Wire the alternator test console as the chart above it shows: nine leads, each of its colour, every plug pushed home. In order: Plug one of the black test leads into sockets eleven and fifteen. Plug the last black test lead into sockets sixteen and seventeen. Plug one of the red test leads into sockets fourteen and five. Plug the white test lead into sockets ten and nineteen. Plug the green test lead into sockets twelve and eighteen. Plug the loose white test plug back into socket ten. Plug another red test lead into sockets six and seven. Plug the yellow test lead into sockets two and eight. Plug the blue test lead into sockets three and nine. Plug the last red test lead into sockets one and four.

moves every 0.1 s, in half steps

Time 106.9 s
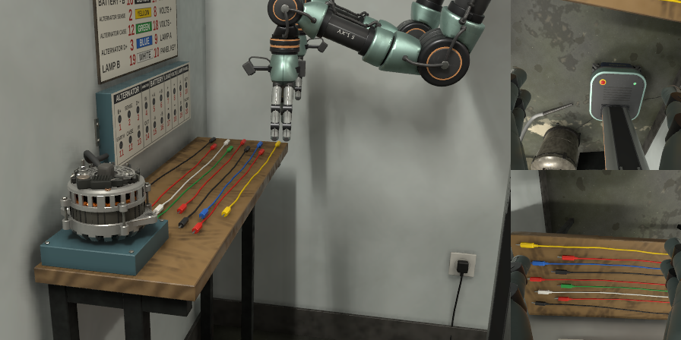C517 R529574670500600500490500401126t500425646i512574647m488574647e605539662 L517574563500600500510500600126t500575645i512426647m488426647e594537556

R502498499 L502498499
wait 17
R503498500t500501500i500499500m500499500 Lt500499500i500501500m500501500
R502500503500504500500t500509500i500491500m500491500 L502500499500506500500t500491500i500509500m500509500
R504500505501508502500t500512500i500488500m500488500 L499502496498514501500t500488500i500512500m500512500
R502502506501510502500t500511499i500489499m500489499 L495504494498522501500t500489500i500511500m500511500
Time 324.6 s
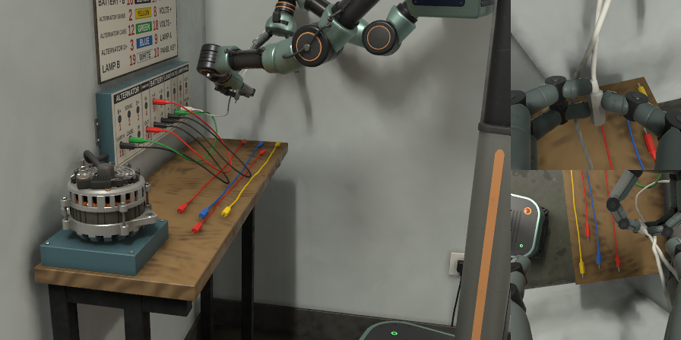C517 R515561707478590464404487527126t500425645i512574646m488574647e592541695 L491583704528551582590516459005t500512629i512489631m488490630e539537612

R507498502 L495508496498502507500
R507500502497502502500 L495508496498502507500
R507500502497502502500 L494508495498500507500
R507500502497502502500 L491508494498500507500
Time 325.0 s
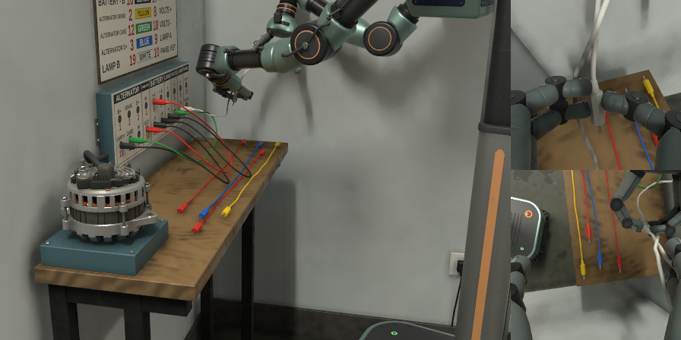C517 R515562708477589461405487527126t500425645i512574646m488574646e593542696 L489585704526553580589519458005t500512629i512489631m488490630e538536613

R507500502498502504500 L492506496499502508500
R507502502498502504500m500502500 L492506496499502508500
R507502500497502502500m500501500 L493506498498502507500
R507504500m500499501 L493502500498502507500t500487492i500513493m500511494
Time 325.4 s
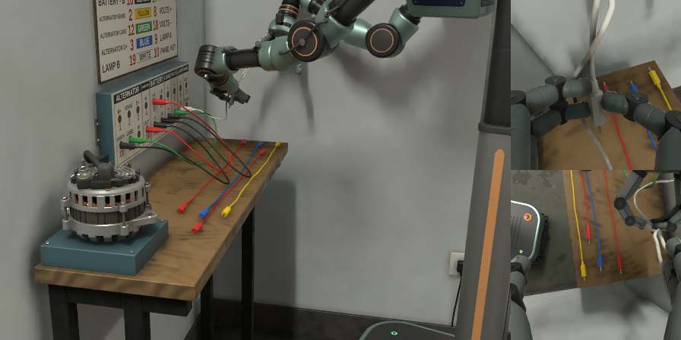C517 R516563708475588460405486528126t500425645i512574646m488576646e595543697 L487587703525556579587523457005t500512629i512489631m488490630e537534613

R507504500497500502500 L493500500499500508500t500488493i500512493m500510494
R506504501496500501500 L494502499499500508500
R507502500496500501500m500499500 L494504499498502507500
R506502501 L493502500498502507500
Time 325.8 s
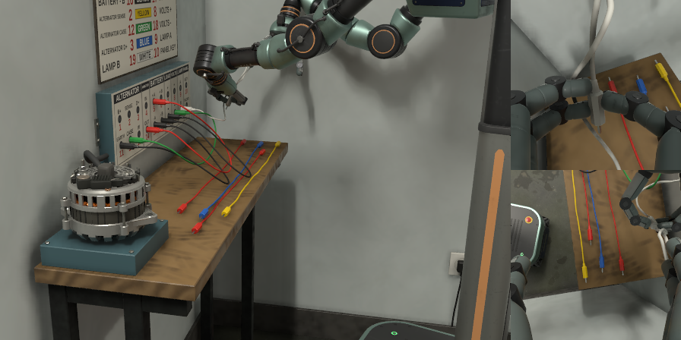C517 R517564708475587458405486529126t500425645i512574646m488574647e596544698 L485588704522558578585527455006t500512629i512489631m488490630e536533614

R506504501498500501500 L492502499498502507500
R506504501496500501500 L492502499497500510500
R507502500 L493502498499500508500
R509500499498502501500 L499500498499502506500
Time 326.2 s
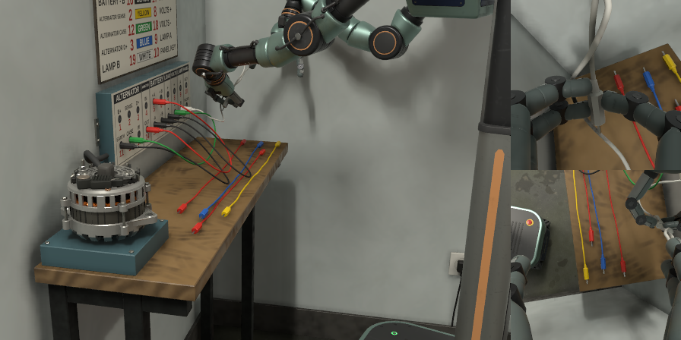C517 R518565709474586456405487529126t500425645i512574646m488574647e598544699 L483590704520560577583531455006t500512629i512489631m488490630e535531615

R512500496498502501500 L500498497501502504500
R512500496 L502498496501500504500
R515498497498500501500 L504498495501500504500
R515498497500500503500
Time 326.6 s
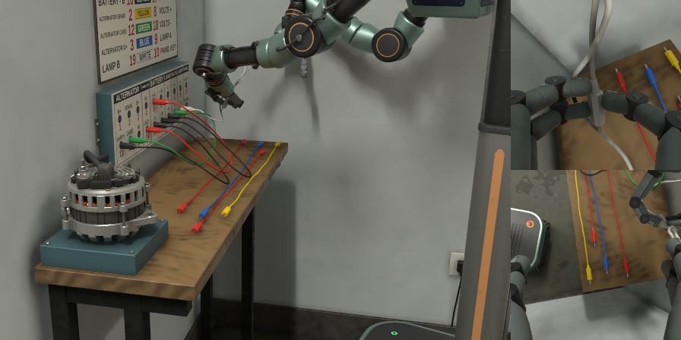C517 R520565708473585455406486530126t500425645i512574646m488574647e600546699 L482590703518561577582534454006t500512629i512489631m488490630e535532614

R513498498500500503500 L503498498502500503500
R513498498 L503498498502500503500
R513498498498500501500 L503498498501500504500
R514500495 L502496496501500504500
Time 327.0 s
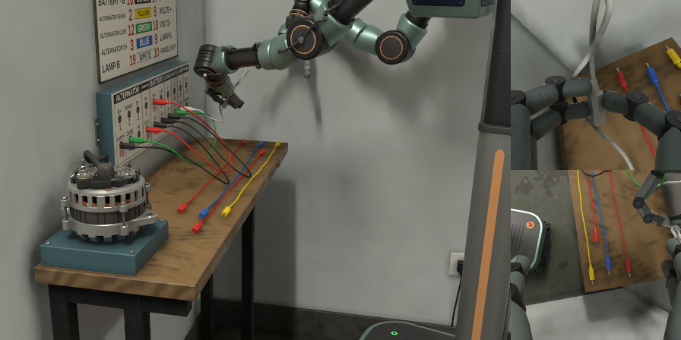C517 R523565708472585455406485530126t500425645i512574646m488574647e603547699 L482590703517561578581536454006t500512629i512489631m488490630e536533614

R515500497498500501500
R515498497 L502498496502500503500
R513498498500500503500
R512498496 L503498498501502504500
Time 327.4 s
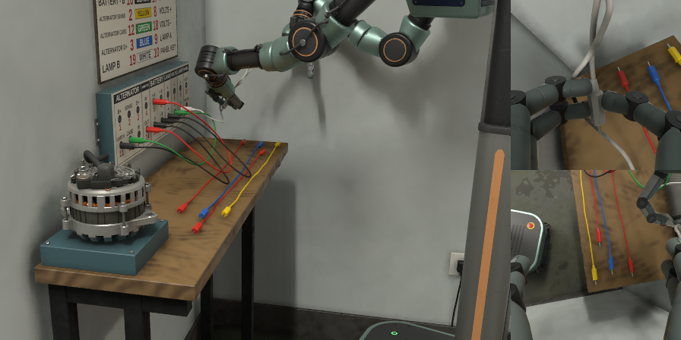C517 R525565708471584454406484531126t500425645i512574646m488574647e605549699 L482590703516560578581538455006t500512629i512489631m488490630e537534613

R513498498498500501500 L502496499501502504500
R515498497498502501500 L502496499501500504500
R515498497 L502496499502500503500
R514498495500500503500 L503496498502500503500
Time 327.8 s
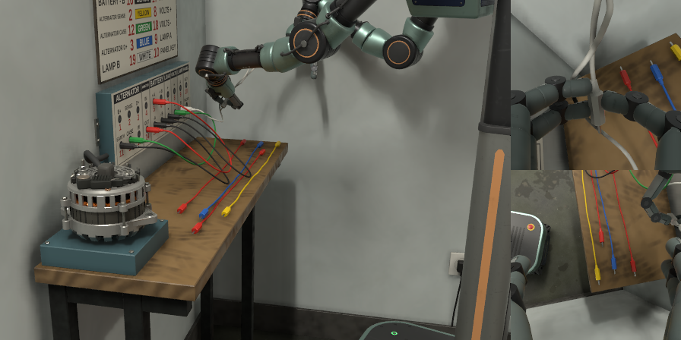C517 R528565707470583454407483532126t500425645i512574646m488574647e608550699 L482590703514560579579541454006t500512629i512489631m488490630e538535613

R512498496 L502496496501500504500
R513500498498500501500 L502496496501500504500
R513500498498500501500
R513498498 L502496499502502503500
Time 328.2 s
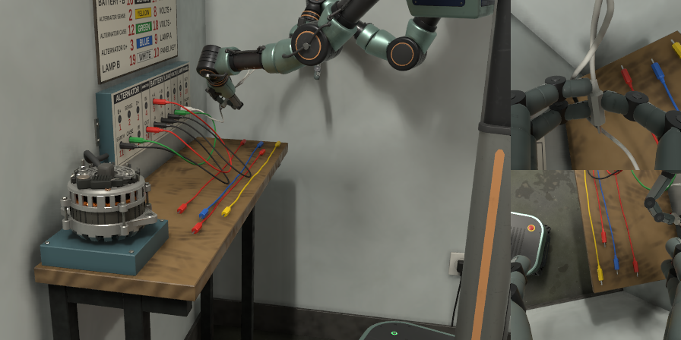C517 R530565707469583453407482531126t500425645i512574646m488574647e611551699 L482590703513560579578543455006t500512629i512489631m488490630e539536613

R513498498498500501500
R510498497
hold
hold
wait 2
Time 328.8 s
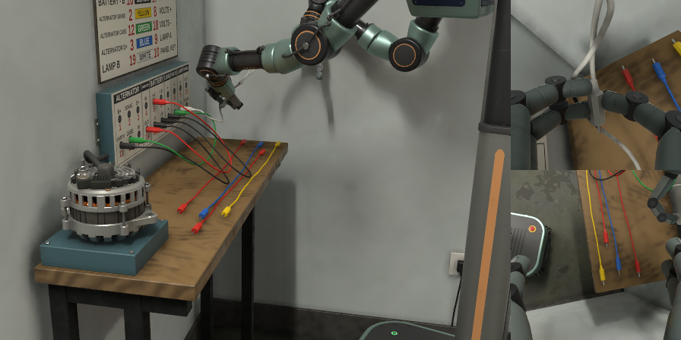C517 R531565707469582453407483532126t500425645i512574646m488574647e613552699 L482589703513559580577544454006t500512629i512489631m488490630e539536613

R508510504503502498500t500503500i500497500m500497500
R515522511506504495500t500511500i500489500m500489500
R523532518510506493500t500512500i500488500m500488500
R528540522513506491500t500510500i500489500m500489500 L503496498500500503500
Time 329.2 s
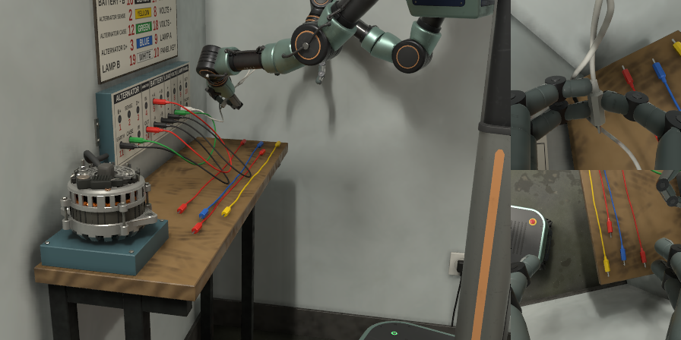C517 R535571710470586458407485534109t500436646i512563647m488562647e615553699 L482589703513559579577544454006t500512629i512489631m488490630e539536613

R532548524516508488500t500507500i500489500m500489500 L504494495499506508500
R534550527516508488500t500506500i500489500m500489500 L507490492499512513500
R534552530516508488500t500505500i500489500m500489500 L508488487499518518500
R534554530518508487500t500506500i500489499m500489499 L511486485495522524500
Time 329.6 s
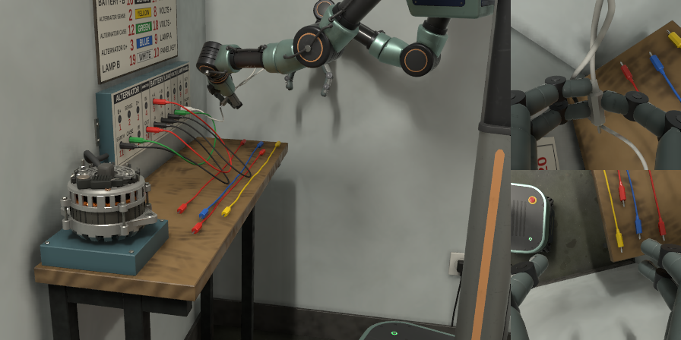C517 R542582716476592469408489537088t500444646i512550647m488549647e621555698 L483588701514562577567552447006t500512629i512489631m488490630e540537612

R536554528518508487500t500507499i500489494m500489494 L511484485494524526500
R534554527516508488500t500508499i500488489m500488489 L511482485496526528500
R532550526516508488500t500509499i500487486m500488486 L511484485496526528500
R529546523515508489500t500509495i500489490m500489490 L512484486496526528500
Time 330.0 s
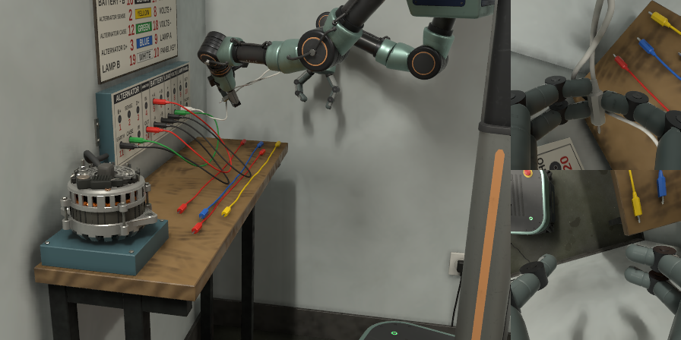C517 R548593722483597481409492542061t500454645i512532634m488533634e625557696 L485585698514568572545561434006t500512629i512489631m488490630e542539612

R524538520513506491500t500509491i500490494m500490494 L511484485496526528500
R522530516511504492500t500510488i500491498m500491498 L511484485496528528500
R514520509509504496500t500511489i500489499m500489499 L511484485497528527500
R509514506t500509493i500495500m500495500 L511484485497526527500
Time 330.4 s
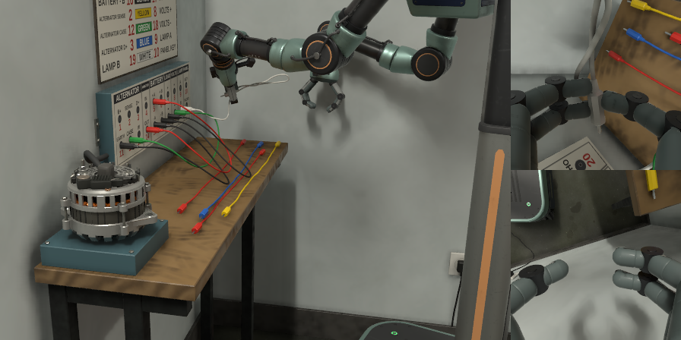C517 R552600726487599489410493544036t500468631i512521630m488521631e628557694 L487582695514572568518565426006t500512629i512489631m488490630e545541612

R507506502502502499500t500507497i500495500m500495500 L510484483496524528500
R503500500502500499500t500506499m500497500 L511484485494524526500
R502498499t500505500 L511486487495524524500
Rt500507500 L509488489497520520500
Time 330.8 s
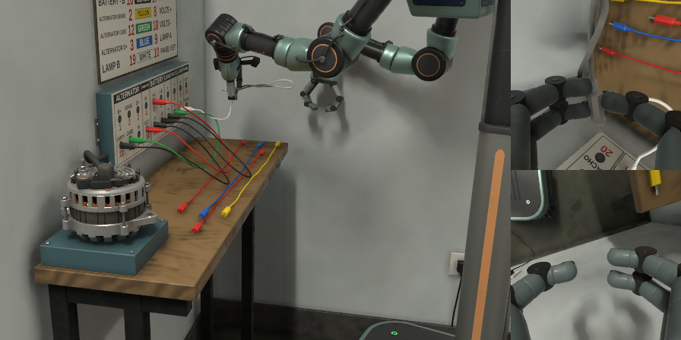C517 R553600726488599490410494544025t500475629i512518631m488517631e628557694 L489580692512577563493564423006t500512629i512489631m488490630e548543612

L506492491499512513500
Rt500505500 L505494494499508508500
Rt500501499i500498499m500498499
Rt500503497i500496498m500496498
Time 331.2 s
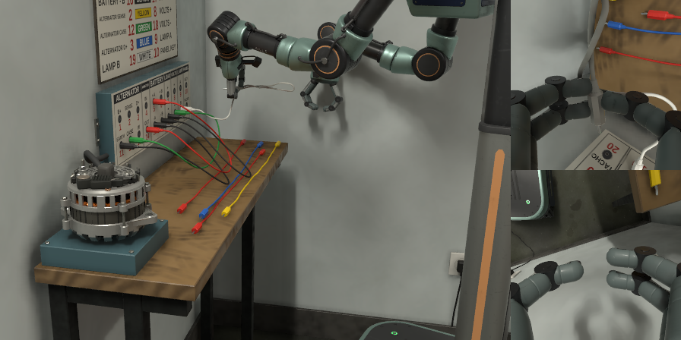C517 R553600726488599490410494544019t500480629i512517630m488517630e628557694 L489579691511578562486563423006t500512629i512489631m488490630e549543612

Rt500501500i500499500m500499500
Rt500504499i500498499m500498499
Rt500500501i500502501m500502501
Rt500500501
B504499500
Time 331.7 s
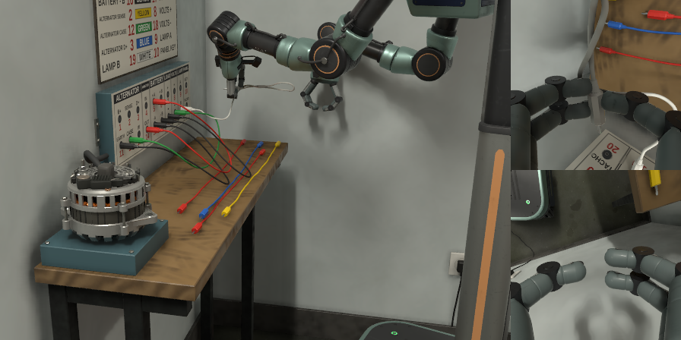C517 R552600726488599490410494544016t500482629i512516630m488516630e628557694 L489579692511578562486563423006t500512629i512489631m488490630e549543612

B512498500
B521496500
B521496500
hold
